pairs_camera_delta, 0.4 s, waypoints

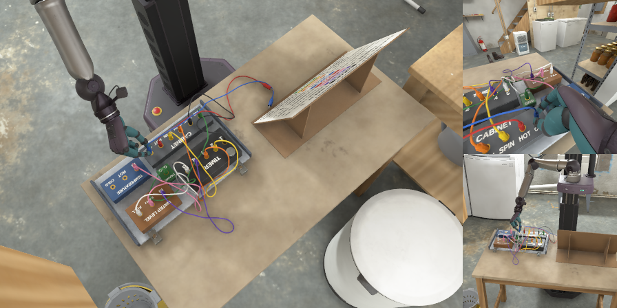R -249 -14 1206, 64 31 70, -9 94 -34, 0, tips 13 37 124, 16 58 125, 7 45 66, -10 42 58, -22 41 53. Base. Camera 1149, -5 -38 -92

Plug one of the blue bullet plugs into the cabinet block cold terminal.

position x=-1 y=+1 z=+3 thumb thumb_x=+2 thumb_y=+16 thumb_z=-6 index index_x=+2 index_y=-15 index_z=-5 middle middle_x=+0 middle_y=+0 middle_z=-3 ring ring_x=+0 ring_y=+1 ring_z=-2 little little_x=+0 little_y=+1 little_z=-2
